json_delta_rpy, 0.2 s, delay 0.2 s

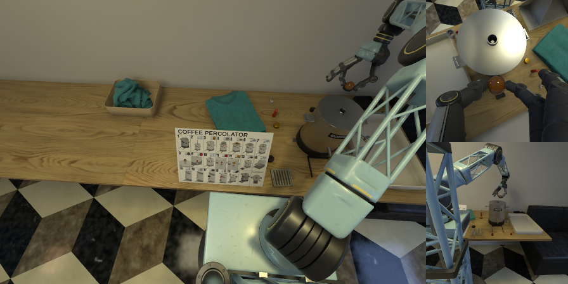R 724 -367 318, -37 21 -91, 43 90 3, 33, tips 0 -30 175, 30 94 176, 0 26 177, -30 94 176. Base. Camera 6 207 926, 51 4 -86, 8 -100 0

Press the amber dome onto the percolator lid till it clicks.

{"arm": {"position": {"x": -46.0, "y": 12.7, "z": 0.1}, "rotation": {"roll": -0.1, "pitch": -0.2, "yaw": -4.1}, "grip": 0.12}}
